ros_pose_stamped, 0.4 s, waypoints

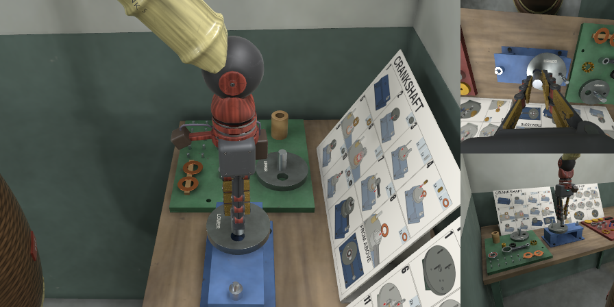R 576 -180 147, -1 0 -100, 24 97 0, 22. Camera 417 -713 743, 21 74 -64, 95 -31 -4
pose: {position: {x: 0.5763, y: -0.1801, z: 0.1471}, orientation: {x: -0.122, y: -0.993, z: -0.001, w: 0.003}}
gripper: {position: 0.0219}

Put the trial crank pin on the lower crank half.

pose: {position: {x: 0.5721, y: -0.1806, z: 0.1451}, orientation: {x: -0.122, y: -0.993, z: 0.000, w: 0.004}}
gripper: {position: 0.0120}
